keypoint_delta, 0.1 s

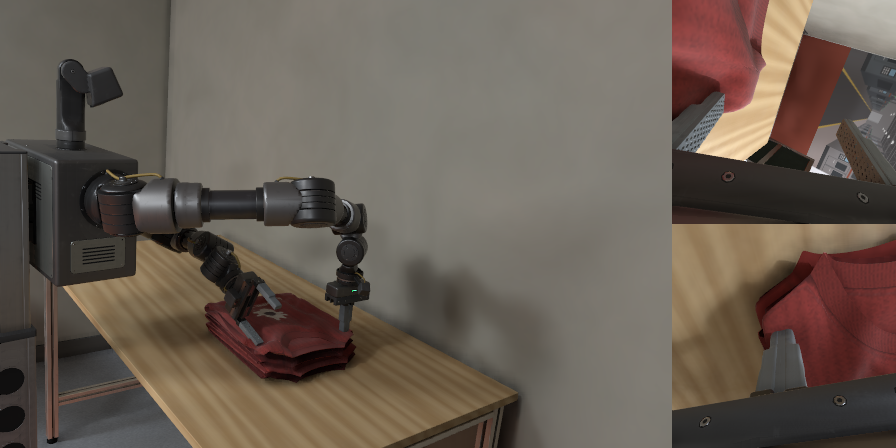R 78 579 1407, 0 100 0, -79 0 -61, 0. L -112 530 1267, 67 43 -61, 32 -90 -28, 110. Base. Camera 665, 2 22 98, 100 -10 0

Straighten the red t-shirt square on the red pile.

R500503500504501503497501497 L500501500502495498499503501 B500500500
